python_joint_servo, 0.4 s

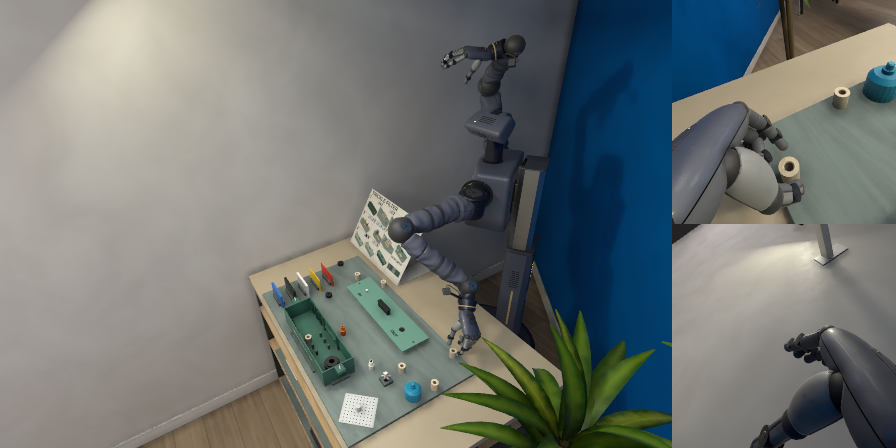R joints 163 13 -54 73 88 -104 36, 222 8 826, 68 7 -73, 59 54 60, 96, tips 15 -12 123, 21 106 124, 4 106 125, -13 107 122, -28 104 102. L joints 97 56 127 126 -11 -62 -71, -10 642 55, 33 38 -87, 75 -67 0, 23, tips 15 -20 124, 15 -73 125, 7 -44 74, -10 -40 66, -22 -39 59. Torso joints 695. Base. Camera -243 1629 1219, 47 -70 -53, -86 -51 -10
right.servo_j([2.845, 0.218, -0.936, 1.280, 1.532, -1.809, 0.625])
right.gripper.move(0.096)
right.move_thumb(0.015, -0.012, 0.123)
right.move_index(0.021, 0.106, 0.124)
right.move_middle(0.004, 0.106, 0.125)
right.move_ring(-0.013, 0.107, 0.122)
right.move_little(-0.028, 0.104, 0.102)
left.servo_j([1.693, 0.979, 2.209, 2.195, -0.188, -1.086, -1.234])
left.gripper.move(0.023)
left.move_thumb(0.015, -0.020, 0.124)
left.move_index(0.015, -0.073, 0.125)
left.move_middle(0.007, -0.044, 0.074)
left.move_ring(-0.010, -0.040, 0.066)
left.move_little(-0.022, -0.039, 0.059)
torso.move(0.695)
base.move(0.000, 0.000, 0.000)

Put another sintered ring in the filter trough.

left.servo_j([1.663, 1.010, 2.277, 2.162, -0.148, -1.080, -1.277])
left.gripper.move(0.014)
left.move_thumb(0.015, -0.027, 0.124)
left.move_index(0.015, -0.068, 0.125)
left.move_middle(0.006, -0.044, 0.074)
